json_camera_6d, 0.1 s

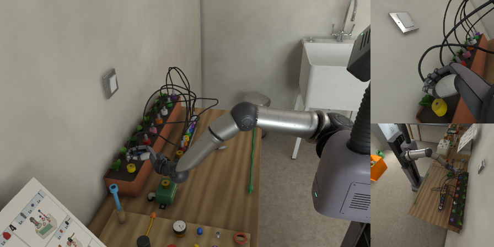R -202 112 1020, -100 7 0, -4 -60 80, 6, tips 13 28 105, 21 46 106, 4 47 106, -8 35 47. Base. Camera 808, -5 -83 -56
{"arm": {"position": [-0.202, 0.112, 1.020], "rotation": [-0.061, -0.796, -0.602, -0.042, -0.601, 0.798], "gripper": 0.006, "thumb": [0.013, 0.028, 0.105], "index": [0.021, 0.046, 0.106], "middle": [0.004, 0.047, 0.106], "ring": [-0.008, 0.035, 0.047]}, "base": [0.000, 0.000, 0.000]}

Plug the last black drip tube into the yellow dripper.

{"arm": {"position": [-0.202, 0.113, 1.022], "rotation": [-0.062, -0.792, -0.608, -0.040, -0.607, 0.794], "gripper": 0.000, "thumb": [0.015, 0.051, 0.096], "index": [0.018, 0.035, 0.101], "middle": [0.004, 0.036, 0.100], "ring": [-0.008, 0.035, 0.047]}, "base": [0.000, 0.000, 0.000]}
